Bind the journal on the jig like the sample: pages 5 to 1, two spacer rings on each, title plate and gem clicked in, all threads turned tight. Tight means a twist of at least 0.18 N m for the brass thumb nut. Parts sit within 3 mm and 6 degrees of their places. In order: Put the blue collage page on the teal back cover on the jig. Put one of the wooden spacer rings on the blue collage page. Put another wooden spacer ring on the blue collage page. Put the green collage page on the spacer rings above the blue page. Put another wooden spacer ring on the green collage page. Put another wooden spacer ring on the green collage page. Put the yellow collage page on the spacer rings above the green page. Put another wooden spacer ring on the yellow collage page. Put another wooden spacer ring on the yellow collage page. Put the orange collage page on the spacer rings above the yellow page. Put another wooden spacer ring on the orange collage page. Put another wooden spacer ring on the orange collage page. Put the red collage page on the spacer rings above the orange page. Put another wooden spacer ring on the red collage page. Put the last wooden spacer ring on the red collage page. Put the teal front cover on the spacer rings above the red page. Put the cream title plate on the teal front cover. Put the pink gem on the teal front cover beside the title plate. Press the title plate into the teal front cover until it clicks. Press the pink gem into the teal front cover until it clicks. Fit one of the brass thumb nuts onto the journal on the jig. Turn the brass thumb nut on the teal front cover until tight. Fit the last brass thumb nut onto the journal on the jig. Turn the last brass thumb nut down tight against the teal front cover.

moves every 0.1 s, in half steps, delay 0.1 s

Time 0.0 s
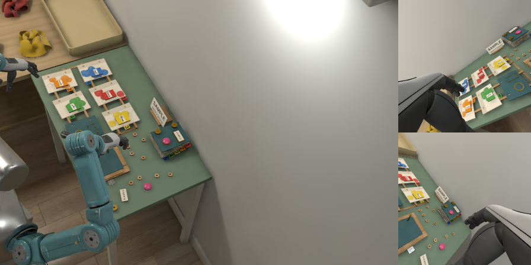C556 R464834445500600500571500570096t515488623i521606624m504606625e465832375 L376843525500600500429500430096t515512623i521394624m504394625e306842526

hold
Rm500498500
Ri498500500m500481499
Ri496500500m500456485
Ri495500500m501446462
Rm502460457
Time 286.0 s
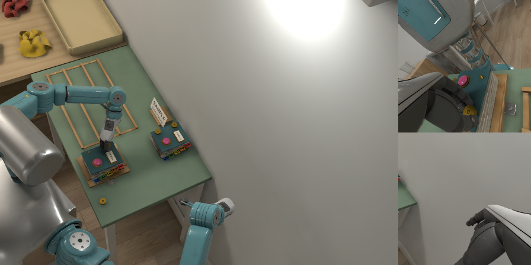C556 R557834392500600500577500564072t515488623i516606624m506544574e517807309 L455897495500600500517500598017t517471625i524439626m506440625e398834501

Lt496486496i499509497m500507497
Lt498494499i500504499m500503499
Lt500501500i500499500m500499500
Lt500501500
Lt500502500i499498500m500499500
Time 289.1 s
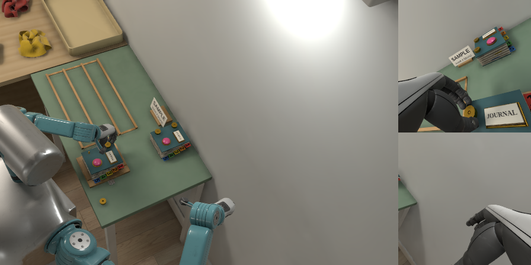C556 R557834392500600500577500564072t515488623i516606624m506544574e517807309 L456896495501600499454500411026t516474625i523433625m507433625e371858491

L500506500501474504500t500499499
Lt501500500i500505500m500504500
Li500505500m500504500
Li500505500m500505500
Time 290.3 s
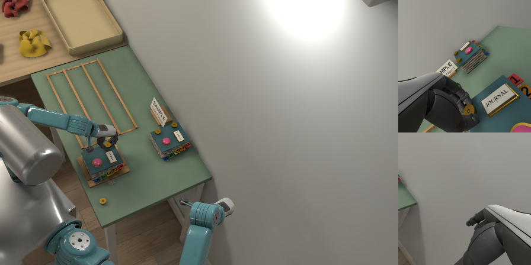C556 R557834392500600501577500564072t515488623i516606624m506544574e517807309 L456897495499600501413500450015t520470624i524439625m506441624e364852496

L500502498498602500500
L500502498498598500500t495477492e510446534
L500502500498594500500
L500502500500588500500
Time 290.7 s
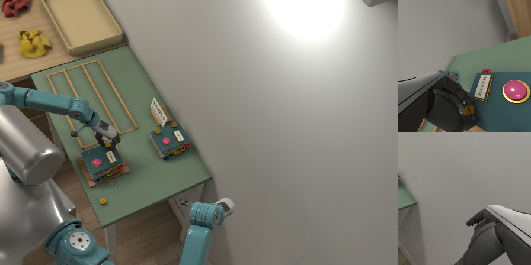C556 R557835392500600500577500564072t515488623i516606624m506544574e517807309 L456897495500600500402500520015t519470624i525439625m506441624e361840504

L500502498500582500500t494478492
L500502498500568500500
L500500498500538500500
L500500500500514500500
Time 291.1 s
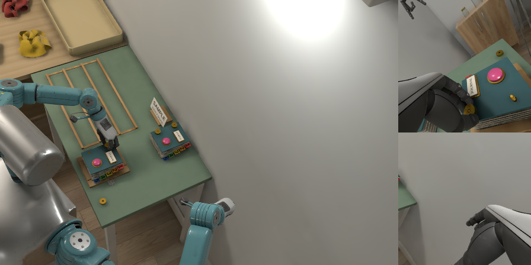C556 R557834392500600500577500564072t515488623i516606624m506544574e517807309 L456897495500600500425500566015t519470624i525439625m506441624e369838505

Lt493478492
hold
hold
Rt511507502i501505498m500500503
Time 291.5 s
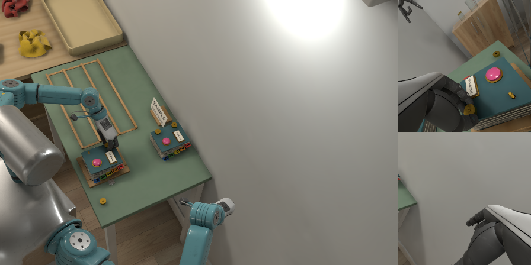C556 R557834392500600500577500564072t515488623i516606624m506544574e517807309 L456897495500600500426500567015t518470624i525439625m506441624e370838505

Rt542533499i503512495m499506525
Rt559563483i507527484m497543550
Rt544584463i509531477m499596531 Lt493478492
Rt500585453i508523481m499600499
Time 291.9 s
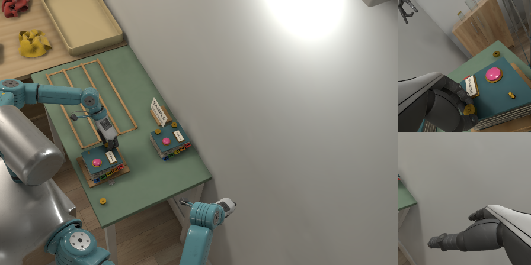C556 R557834392500600500577500564049t570532616i520625614m506567618e517807309 L456897495500600500426500567015t518470624i525439625m506441624e370838505

Rt479556467m499564477
Rt484522488i502505495m500513491
Rt494502500i498496504m500497502
Rt496490508i492468523m499463518
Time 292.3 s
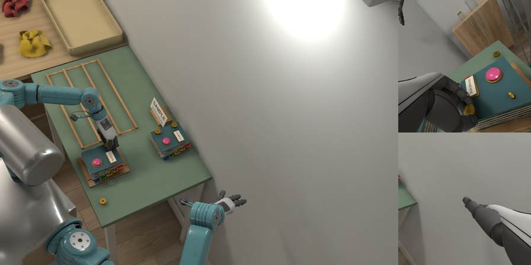C556 R557834392500600500577500564029t562600576i527642599m504647610e517807309 L456897495500600500426500567016t516470624i525439625m506441624e370838505

Rt489477512i491436529m500419502
Rt478464509i494425518m502408467
Rt468457497i498443504m503440449
Rt475468493m502480462
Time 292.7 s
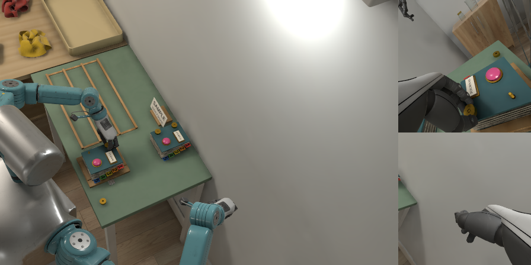C556 R557834392500600500577500564000t543572589i517571629m505552600e517807309 L456897495500600500426500567016t516470624i525439625m506441624e370838505

Rt484480493i500489498 Lt493478492m500507497
Rt493492497
Rt497498498i500497499
R500500502t498498499i500495498m500500499
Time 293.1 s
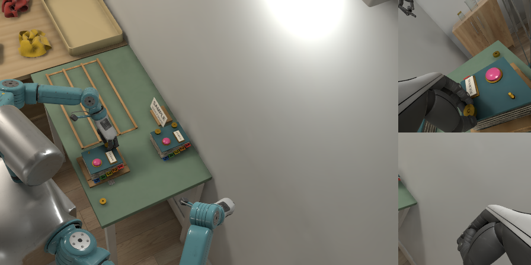C556 R557834392500600500577500564000t523545581i517553626m506543575e517807309 L456897495500600500426500567016t514470624i525439625m506440625e370838505

R482510516502502500500
R459522533502506502500t499499500i500497499
R439532549502508502500i500499500
R428536557504508502500 Lt497478492i496514495
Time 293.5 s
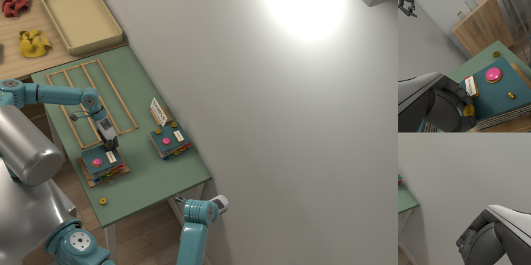C556 R551837397499600501579500562000t521544580i517548624m506543574e518808311 L456897495500600500426500567016t513470624i525439625m506440625e370838505

R423540563505510505500
R421542565505510505500
R421542565504510502500
R421540563504510502500 L500500500
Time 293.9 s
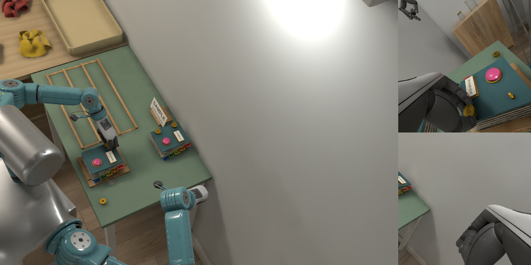C556 R535846410497600505583500556000t521544580i517548624m506543574e522814320 L456897495500600500426500567016t514470624i524438625m506440625e370838505

R421542563505510505500
R421542563505508505500e508554592
R423542565506508503500
R423542565504510502500e498544598
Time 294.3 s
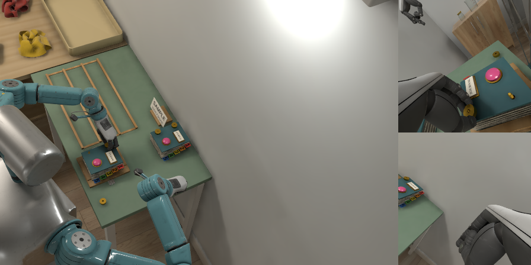C556 R518854423495600509586500550000t521544580i517548624m506543574e526823338 L456897495500600500426500567016t513470624i524438625m506440625e370838505

R421542563504510502500e495518600
R421540563506510503500e496498598
R421542563506510503500e491488600
R423542563506510503500e483482603
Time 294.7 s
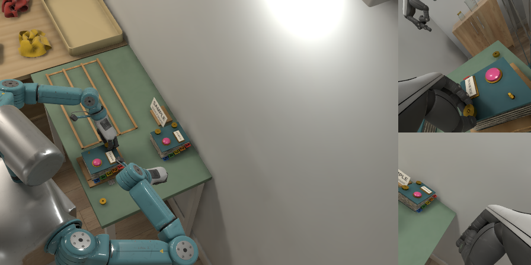C556 R502863437494599512590500544000t521544580i517548624m506543574e525829359 L456897495500600500426500567016t513470624i524438625m506440625e370838505

R421542563504508502500e474480606
R421542563506508503500e467478605
R421544563506510503500e459476604
R424544561506510503500e449474602
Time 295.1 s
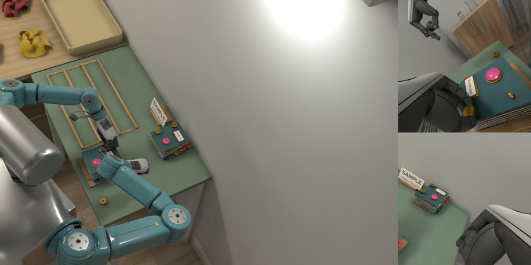C556 R485872450494599516593499538000t521544580i517548624m506543574e520825381 L456897495500600500426500567016t513470624i524438625m506440625e370838505

R424544561506510503500e440484595
R424544561506510503500e429508582
R424544561506510503500e423530569 Lt498478492i498515494
R424546559506508503500e419548554
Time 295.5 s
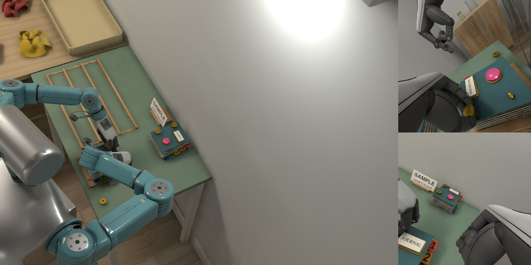C556 R469882464494598520595500531000t521544580i517548624m506543574e508822402 L456897495500600500426500567016t513470624i524438625m506440625e370838505

R433546552504506502500e423564535
R446542542504506502500e433562520
R469538524504504501500e455550506
R489534511e477542493
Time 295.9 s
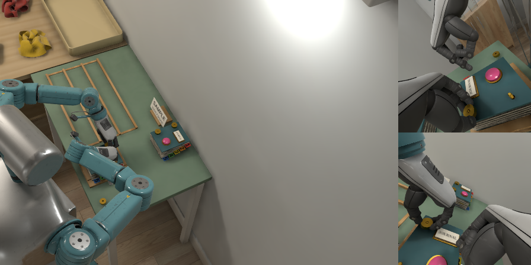C556 R456891474494597523597500526000t521544580i517548624m506543574e492833410 L456897495500600500426500567016t513470624i525439625m506440625e370838505

R500528502e491532489 Lt500478492
R502522498
R502518500
R502516500 L500502502
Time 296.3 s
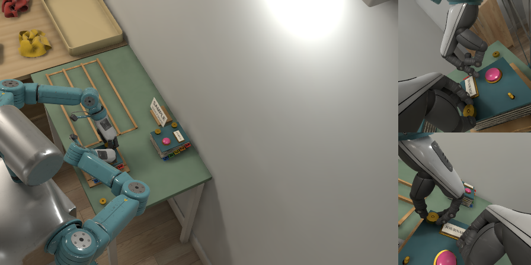C556 R456896474494597524597500526000t521544580i517548624m506543574e488840409 L456897495500600500426500567015t513470624i525439625m506440625e370838505

R500514500
R500514500
R498516500 Lt502478492i496515494
Ri500501500
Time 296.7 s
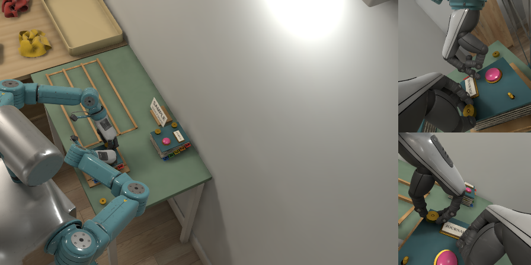C556 R456898474495597524597499525000t521544580i518546624m506543574e488841409 L456897495500600500426500567015t513470624i525439625m506440625e370838505

hold
Ri500501500 L502502502
Ri500501501
Ri499502501 L502502502500510500500
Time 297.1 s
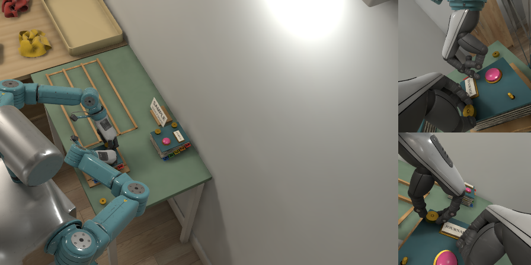C556 R457898474495597524597499525000t521544580i518546623m506543574e488841409 L456897495500600500426500568016t513470624i524439625m506440625e370838505

Ri500502501 L500502502500532500500t502479493i497514495
L500502502500550500500
L500502500500552502500t501480494
R496514499i499503501 L500502500500542502500t498480494m501506498
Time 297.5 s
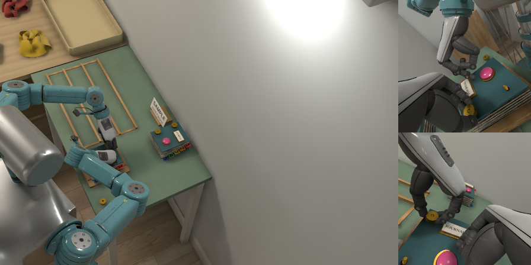C556 R457898474495597524597499525000t521544580i518545624m506543574e488841409 L456897495501600500445500583016t516471624i523438625m506441624e375839505

Ri499504501 Lm501505498
L498504500500508500500t496480493
Ri499505502
Ri499506502
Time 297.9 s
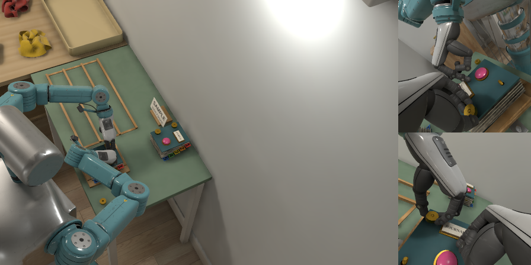C556 R456898474495597524597499525000t521544580i518546624m506543574e488841409 L456897495500600500457500590016t517471624i523438625m506441624e381838504

hold
Ri499505501 L498504502500520500500
Ri499506502 L498504502500546500500t495480493i498514495m500504498
Ri499505501 L498504500500554502500
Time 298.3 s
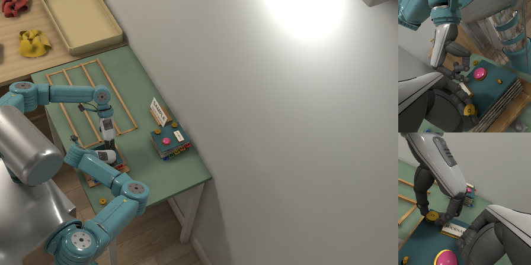C556 R456898474495597524597499525000t521544580i517547624m506543574e488841409 L456897495501600500465500594017t517471624i523438625m506441625e382838504

Ri499504501 L498504502502550502500
Ri499507502 L500502502502532500500t494480493m500506497
Ri499502501
Ri499506502
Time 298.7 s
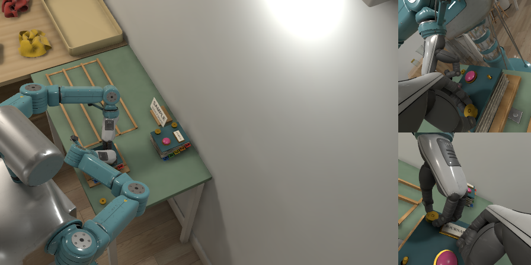C556 R456898474494597525597499525000t521544580i517547623m506543574e488841409 L456897495500600500493500600016t512470624i523438625m506441624e391837502

Ri500499500 L498504502500502500500t500482495m500504499
Ri499503501
Ri500497499
Ri500501500 L498504504500506500500t501482494
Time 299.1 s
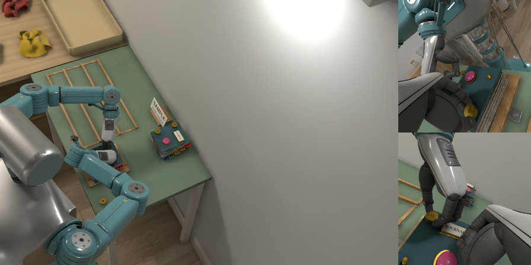C556 R457898475495597524597499525000t521544580i518546623m506543574e488841409 L456897495500600500494500600016t512470624i522438625m506441625e392837502

Ri501496499 L498504504500522500500
Ri500499500 L498504502502532502500e531488494
Ri501494498 L496504501502532502500
Ri501496498 L496504503502526500500
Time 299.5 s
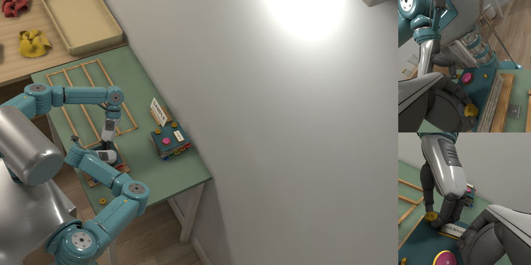C556 R457898475495597525597499525000t521544580i518545623m506543574e488841409 L456897495500600500509500600016t514470624i522437625m506442624e395836501

Ri501495498 L496504503500516500500
Ri501496498
hold
Ri500498499
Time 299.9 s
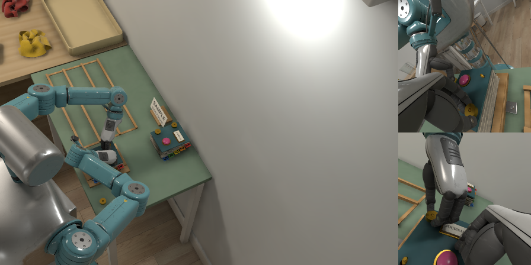C556 R457899475494597524597499525000t521544580i519539620m506543574e488841409 L456897495500600499518501598016t514470624i522437626m506442624e399835500

hold
L496504503502514500500
L496504503502530500500
Ri500501500 L496504503502534500500
L496504503502530500500
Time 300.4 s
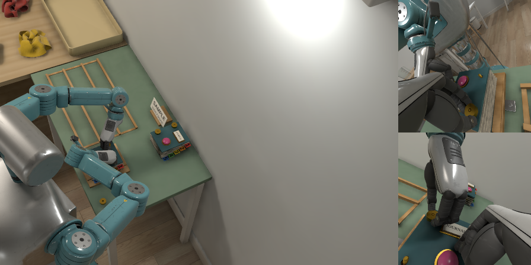C556 R456899475494597524597500525000t521544580i519538620m506543574e488841409 L456897495501600499528500596016t515470624i522437626m506442624e401835499

Ri499502501 L495504505502520500500
hold
hold
L495504505502516502500
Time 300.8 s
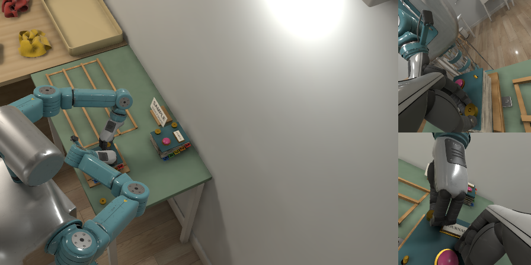C556 R456899475494597524597500525000t521544580i519538620m506543574e488841409 L456897494501600500541500591016t515470624i522437626m506442624e404834498

L495504505502528502500
L495504505502530500500
L495504505502524500500
L495504505502516500500
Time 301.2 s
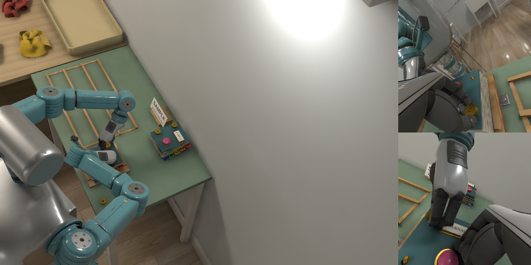C556 R456899475494597524597500525000t521544580i519538620m506543574e488841409 L456897494500600500553500584016t515470624i522437626m506442624e407834496

Lt496481494i499515495m500502499
hold
Ri499502501
L497504506
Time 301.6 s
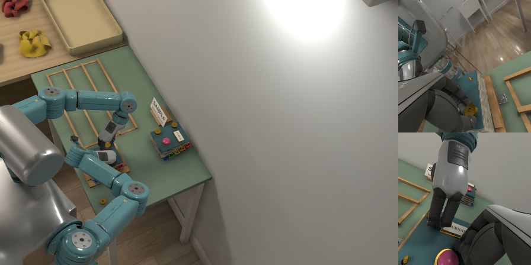C556 R456899475494597524597500525000t521544580i519538620m506543574e488841409 L456897494500600500559500581016t514470624i522437626m506442624e408833495

hold
hold
Ri499502501 Lt498491498i500508498m500501500
Ri499503501 Lt501500500i500501500m500501500
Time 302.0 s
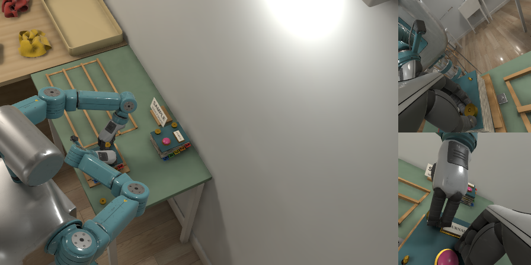C556 R456899475494597524597500525000t521544580i519538620m506543574e488841409 L456897494500600500559500581016t514470624i522437626m506442624e408833495

Lt500501500i500499500m500499500
Lt500501500i500498500m500498500
Lt499502500i500498500m500497500
Ri499502501 Lt499503500i500497500m500497500
Ri499501501 Li500497500
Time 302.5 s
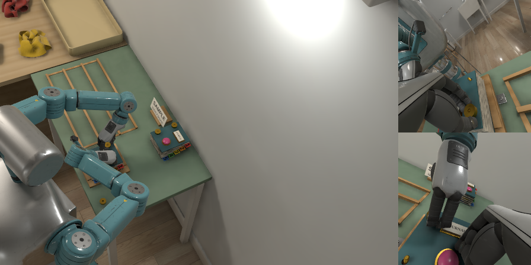C556 R456899475494597524597500525000t521544580i519539620m506543574e488841409 L456897495500600500559500580021t514473624i522435626m506438625e408833495

Li500497500m500499499
Ri500500501 Li500497500
hold
L500502502t501502500
L500498502i500498501
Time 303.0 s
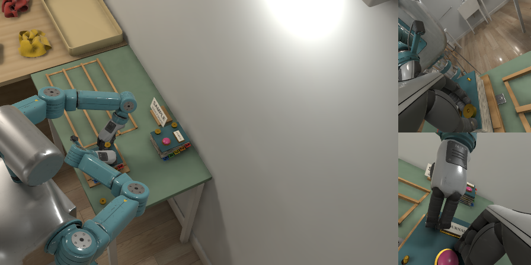C556 R456899475494597524597500525000t521544580i519538620m506543574e488841409 L456897495500600500560500580024t513474624i522433625m506437624e408833495

L500496502500484500500
L502496502500456500500t500499499
Ri499502501 L502498502500430500500t500498500i500502500e449506524
L500500502500412498500m500501500
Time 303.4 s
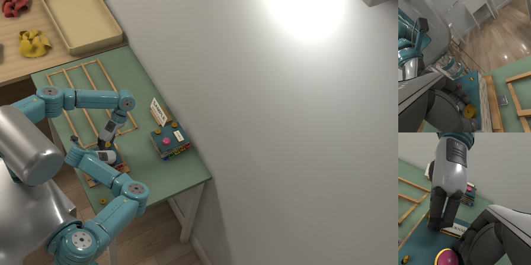C556 R456899475494597524597500525000t521544580i519538620m506543574e488841409 L456897495500600501548500588027t514475624i522431626m506436624e406834497

Ri499503501 L500500502498404498500m500502500
L500500502498400500500
Ri498505502 L500500502500398500500e398510521
Ri498506502 L498500500500398498500
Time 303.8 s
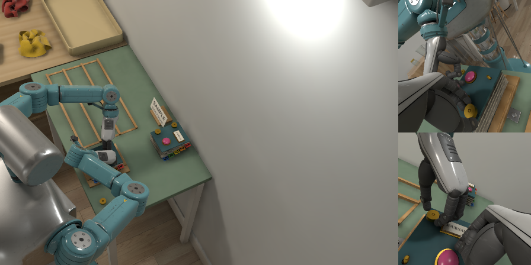C556 R456899475494597524597500525000t521544580i519538620m506543574e488841409 L456897495500600500483499599024t514474624i522432626m506437625e389837503

L498502500498406498500
L500504500498416498500
L502504500498440498500t501495500i502507499m501499500
L502504498500472498500
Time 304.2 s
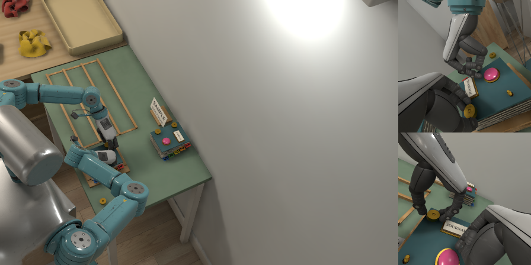C556 R456899475494597524597500525000t521544580i519540620m506543574e488841409 L455897495499600500425499567024t514474624i522433626m506437625e370838505

Ri498504502 L502504500t501495500i501506500
L500504500500500500500t501495499i500502499m500502500
Ri499503502 Lt502487496i499505498m499506498
Ri499502502 Lt502480493i498509496m499509497
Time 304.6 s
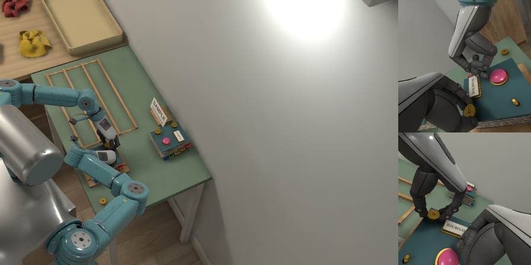C556 R456899475494597524597500525000t521544580i519540620m506543574e488841409 L456897495500600500418500557020t515472625i524437626m507436625e367838505

Ri499501501 L500504498500514500500t502480493i498510497
L500502498500538500500t502480494i498512497m500507498
Ri499502501 L502502498500552500500
Ri499503501 L500504498500552502500t501480493
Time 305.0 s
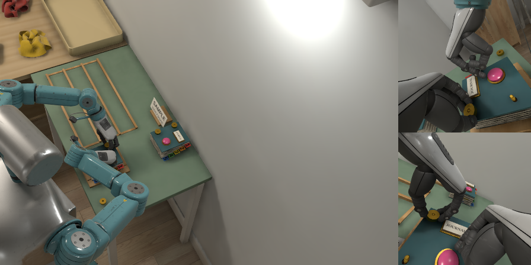C556 R456899475494597524597500525000t521544580i519538620m506543574e488841409 L456897495501600500425500566017t516470624i524436625m506440624e370838505

L500504498500538502500m500505498
Ri499504502 L498504498500520500500
Lt495480493m500504498
hold
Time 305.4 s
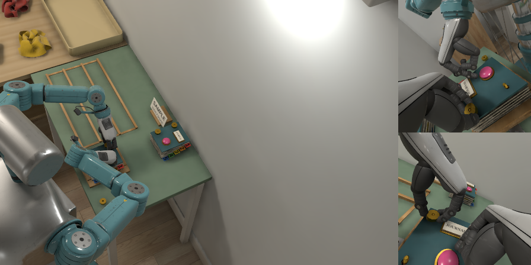C556 R456899475494597524597500525000t521544580i519538620m506543574e488841409 L456897495501600500444500583016t520470624i524436626m506441624e376839504

hold
L499504496500528502500t494480493i499512496e528494502
L499504496500552502500
L499504496500558502500t493481493
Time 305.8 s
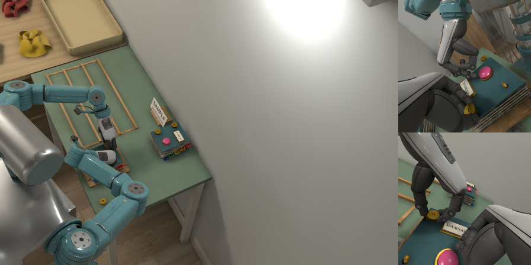C556 R456899475494597524597500525000t521544580i519538620m506543574e488841409 L456897495501600500449500586016t520469624i524436626m505441624e378838504

L498504498500548500500
Ri498505502 L496502498500530500500t491480493
hold
Lt499481494i498514496
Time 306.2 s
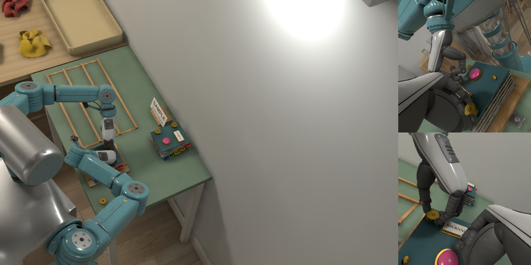C556 R456899475494597524597500525000t521544580i519538620m506543574e488841409 L456897495501600499478501598014t513468623i524437626m505443624e387837503

hold
Lt503482494
L496504498502516502500
L496504498502542502500t504481494i497514495m501503499
